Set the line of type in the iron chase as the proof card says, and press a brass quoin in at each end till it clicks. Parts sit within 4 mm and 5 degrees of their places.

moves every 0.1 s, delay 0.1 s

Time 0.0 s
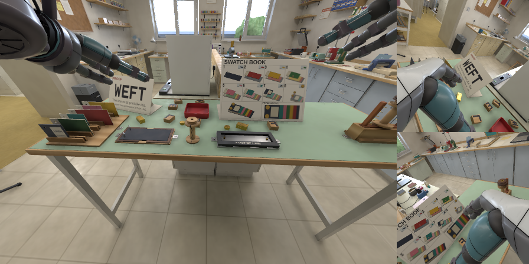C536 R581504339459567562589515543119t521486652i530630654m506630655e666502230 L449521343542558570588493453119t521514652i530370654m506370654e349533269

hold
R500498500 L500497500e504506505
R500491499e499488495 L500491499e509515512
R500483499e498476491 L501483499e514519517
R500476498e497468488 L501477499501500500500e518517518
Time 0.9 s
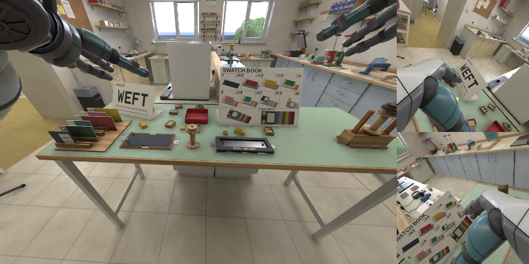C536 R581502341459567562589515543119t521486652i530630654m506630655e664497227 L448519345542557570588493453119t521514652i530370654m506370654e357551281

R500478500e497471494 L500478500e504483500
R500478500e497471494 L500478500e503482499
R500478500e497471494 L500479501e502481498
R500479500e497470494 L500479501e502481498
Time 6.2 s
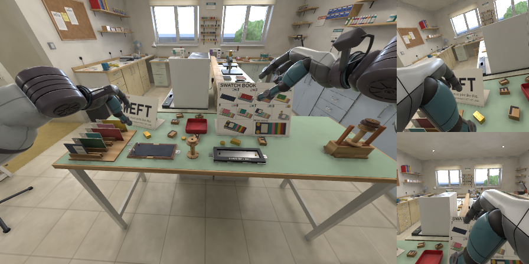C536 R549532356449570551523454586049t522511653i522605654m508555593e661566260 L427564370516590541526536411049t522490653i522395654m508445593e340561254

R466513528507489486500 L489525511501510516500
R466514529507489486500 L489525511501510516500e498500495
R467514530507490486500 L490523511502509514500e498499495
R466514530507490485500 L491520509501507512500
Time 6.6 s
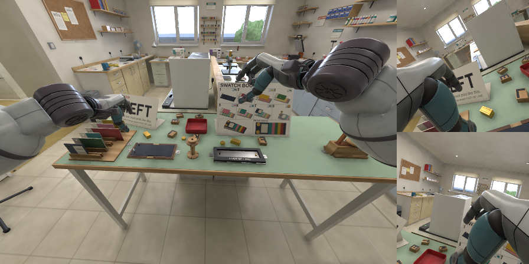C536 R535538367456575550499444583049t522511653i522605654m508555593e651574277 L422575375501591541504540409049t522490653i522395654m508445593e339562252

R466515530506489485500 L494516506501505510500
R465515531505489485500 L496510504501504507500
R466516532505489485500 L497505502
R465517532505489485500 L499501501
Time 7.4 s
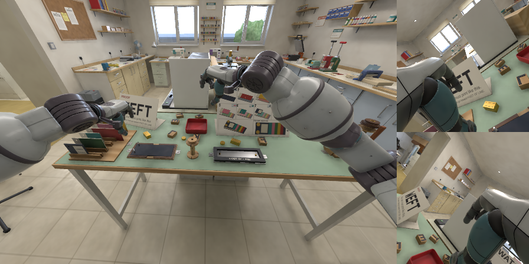C536 R508552392475583550450445567049t522511653i522605654m508555593e627577303 L419580378493590542493542409049t522490653i522395654m508445593e339563251

R465523531503488485500
R465524531502488486500
R466526531502488486500
R466527531501488486500
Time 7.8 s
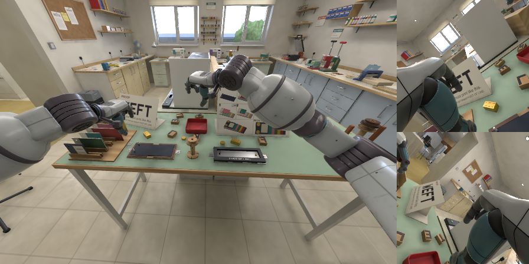C536 R494562405485586549429456555049t522511653i522605654m508555593e615573314 L419580378493590542493542409049t522490653i522395654m508445593e339563251

R466529531501488485500
R467531530501487485500
R467534529500487486500
R468536529500487486500
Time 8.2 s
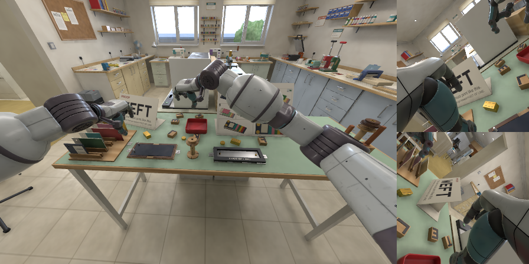C536 R481574417494587548413472540049t522511653i522605654m508555593e600569323 L419580378493590542493542409049t522490653i522395654m508445593e339563251

R468539528499487487500
R469540526499487487500e454493514
R472539523499488488500
R476534520499489490500
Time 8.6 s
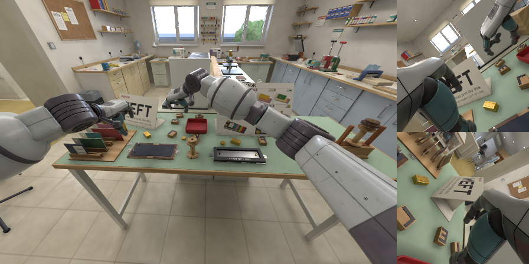C536 R468590428502588547403490523049t522511653i522605654m508555593e581567330 L419580378493590542493542409049t522490653i522395654m508445593e339563251

R483527514499491493500
R489519509499494495500
R495509505
hold
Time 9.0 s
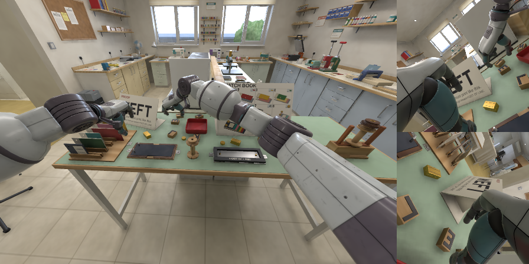C536 R462599433505589546401500511049t522511653i522605654m508555593e567566332 L419581378493590542493542409049t522490653i522395654m508445593e339563251

hold
hold
hold
R500503501t500503500i500498500
R499506503t500507500i500493500m500499499
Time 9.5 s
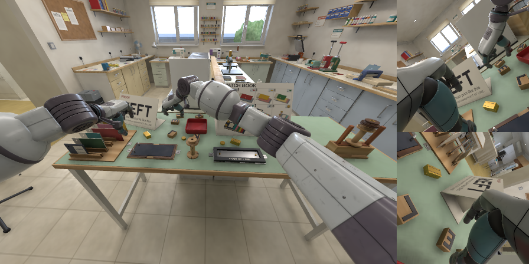C536 R462600433505589546401500512049t522511653i522605654m508555593e566566333 L419580378493590542493542409049t522490653i522395654m508445593e339563251

R498511505500499500500t500501500i500498500m500499500
R497515507t499500500
R498519509500499500500
R498520509
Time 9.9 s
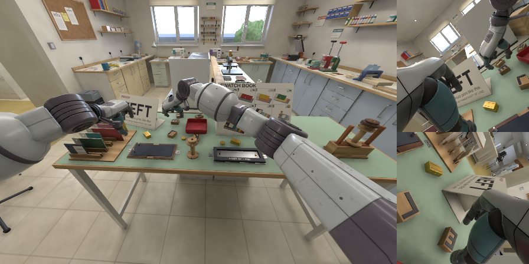C536 R461604435505589546401500511044t522514653i522601654m508554593e564568333 L419580378493590542493542409049t522490653i522395654m508445593e339563251

R499518507500499500500
R499516504
R500513503
R500511502
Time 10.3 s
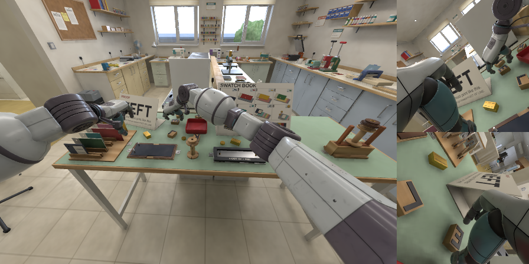C536 R461611438504589545400500510044t521514653i522602654m508554593e560571332 L419580378493590542493542409049t522490653i522395654m508445593e339563251

R500507501
R500504501e501499500
hold
hold
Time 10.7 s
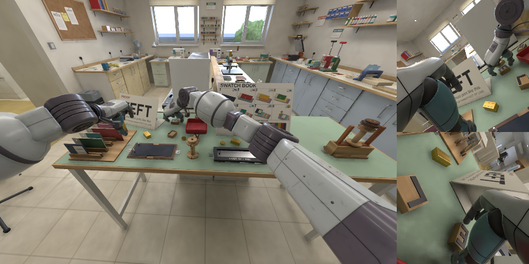C536 R460614438504589546400500510044t521514653i522602654m508554593e559572332 L419580378493590542493542409049t522490653i522395654m508445593e339563251

R500500500
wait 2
Rt501504500i500496500
R500499500t501507500i500493500
Rt500510500i500490500
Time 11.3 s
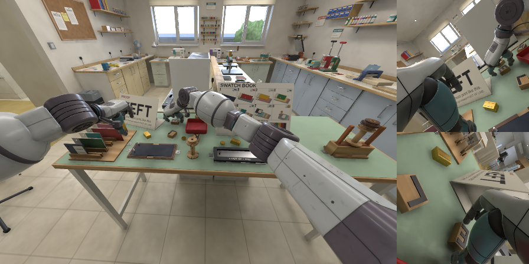C536 R460614439504589546400500510043t521514653i522602654m508554593e560572332 L419580378493590542493542409049t522490653i522395654m508445593e339563251

Rt500511500i501489500
Rt500510500i501490500
Rt500501500i500498500
Rt501506499i501493499m501501497
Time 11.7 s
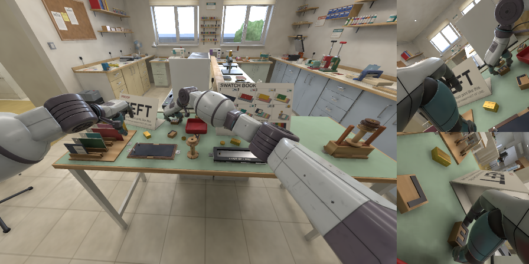C536 R460614439504589546400500510028t521524653i522591655m508554593e560572332 L419580378493590542493542409049t522490653i522395654m508445593e339563251

Rt501513497i501486497m501499496
R500497500t501517497i502483497m500500496
R501492499500501500500t501519496i502481496m500500496
R502484495500503500500m500500496
R505478489500505500500m500500496
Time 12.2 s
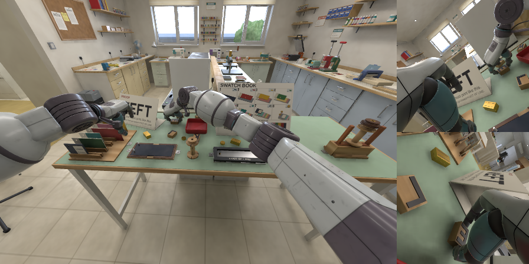C536 R461613438505589546401500510026t522525653i522590654m509554588e560571332 L419580378493590542493542409049t522490653i522395654m508445593e339563251

R509472481500509500500m500500496
R515469474499513500500
R520470469499516500500m500500496e538490496
R525473465500518500500e539490495
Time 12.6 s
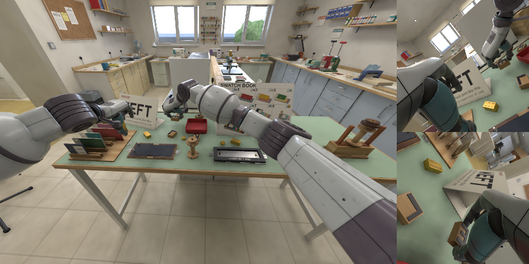C536 R464603432510589545402500522026t522525653i522590654m509554583e569568332 L419580378493590542493542409049t522490653i522395654m508445593e339563251

R529478464500519500500e539493493
R533482463499519500500m500501498e536496492
R536489464499519500500e534498491
R537492465499519500500
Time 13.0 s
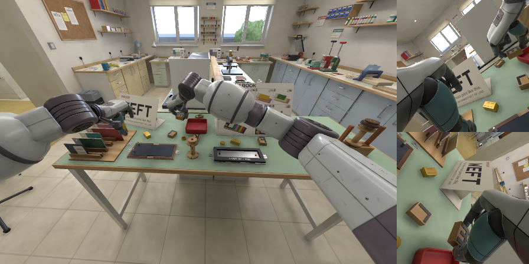C536 R476593417521589541411499546026t522526653i522590654m509554580e585565329 L419580378493590542493542409049t522490653i522395654m508445593e339563251

R539495466499519499500
R540498467498519499500
R542500468499520499500
R542503469499520499500e527501488
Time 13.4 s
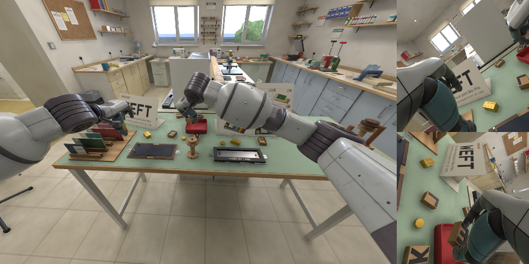C536 R492590403530589535426499567027t522526653i522590654m509555579e598566324 L419580378493590542493542409049t522490653i522395654m508445593e339563251

R543505470499520499500e526500488
R543506471498519499500e525501487
R544508471498519499500e524504486
R544509472499519499500e524504485
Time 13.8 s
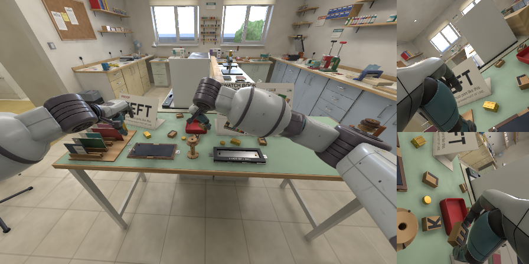C536 R509592390538589525446499584027t522526653i522590654m509555579e609567319 L419580378493590542493542409049t522490653i522395654m508445593e339563251

R544511472499520499500e523505485
R544511473499520499500e522504485
R544512474498520499500e522505484
R544513475499519499500e521505483
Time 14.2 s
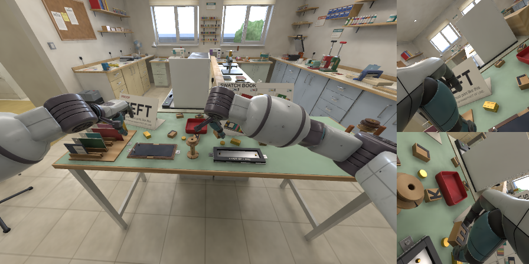C536 R527595378543589514470499596027t522526653i522590654m509555579e619569312 L419580378493590542493542409049t522490653i522395654m508445593e339563251

R541513477499518499500e520504483 L500500500
R537512479499516499500
R530510483498513499500
R523508487498510499500
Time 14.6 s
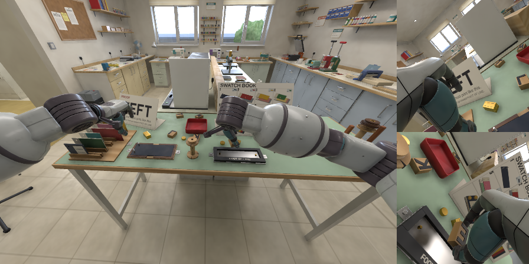C536 R543600368545589504494499600026t522526653i522590654m509555579e628571304 L419580378493590542493542410049t522490653i522395654m508445593e339563251

R515506492499507499500
R509503495499504499500
R504502498499502499500
hold
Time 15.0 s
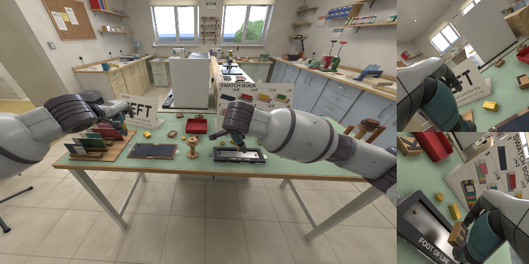C536 R550602364545589498505500600026t522526653i522590654m509555579e632572301 L419581378493590542493542409049t522490653i522395654m508445593e339563251

hold
hold
hold
R501501499
R502502499
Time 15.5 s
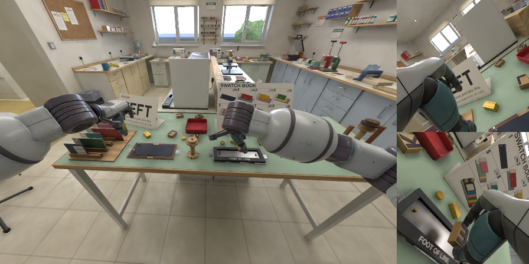C536 R551602364546589497506500600026t522526653i522590654m509555579e631572301 L419581378493590542493542409049t522490653i522395654m508445593e339563251

R502503498501500500500
R502504498
R503505498
R503505498501499500500
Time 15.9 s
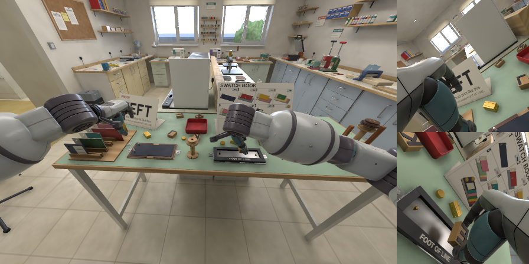C536 R552604363546589498506500600026t522526653i522590654m509555579e632572300 L419581378493590542493542409049t522490653i522395654m508445593e339563251

R502505498
R501505498
R501505499
R500505500
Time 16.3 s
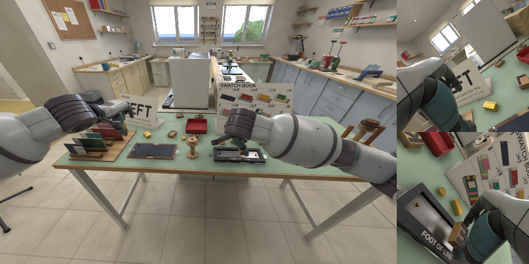C536 R552606362546589499505499600026t522526653i522590654m509555579e634573299 L419580378493590542493542409049t522490653i522395654m508445593e339563251

R500505500
R500506500
R500506500
R500506500
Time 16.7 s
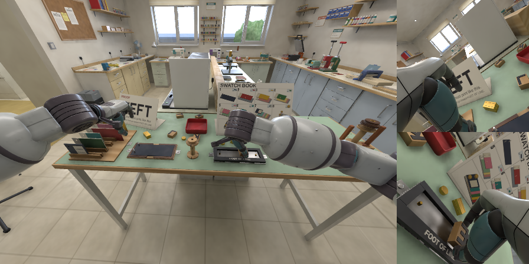C536 R553608362546589499505499600026t522526653i522590654m509555579e634574298 L419581378493590542493542409049t522490653i522395654m508445593e339563251

R500505500
hold
R500501500
hold
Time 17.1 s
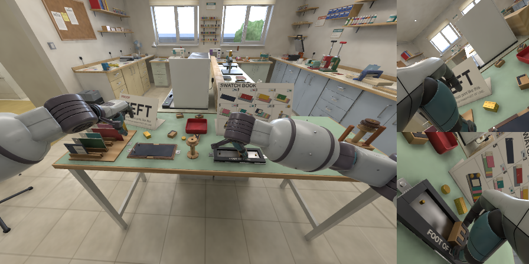C536 R553610362546589499505499600026t521526653i522590654m509555579e634575298 L419581378493590542493542409049t522490653i522395654m508445593e339563251

hold
R500501500t500509499i501490499
R500502500t501500500i500499500
Rt500499500i500501500
hold
Rt501499500
